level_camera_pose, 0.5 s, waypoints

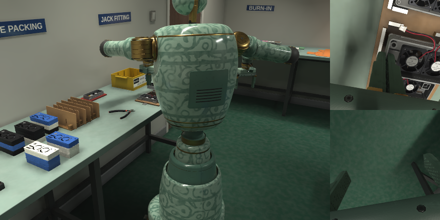R 518 542 1703, 0 100 0, -96 0 -27, 110. L -102 526 1703, 1 100 1, 87 0 -49, 1. Base. Camera 607, 0 38 92, 100 0 0
R629636676500600500404500473110 L475631676501600501587500451001 B500500500

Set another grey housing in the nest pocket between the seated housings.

L475639676501600501587500451000
